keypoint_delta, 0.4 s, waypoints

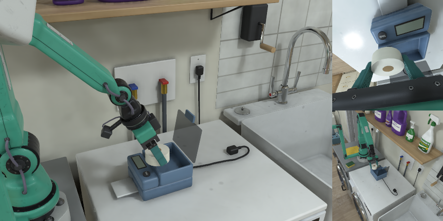R -27 508 731, 40 91 14, -35 1 94, 66. Camera 1498, 0 46 89, 100 1 0

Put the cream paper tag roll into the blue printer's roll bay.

R470501534500500527487499499
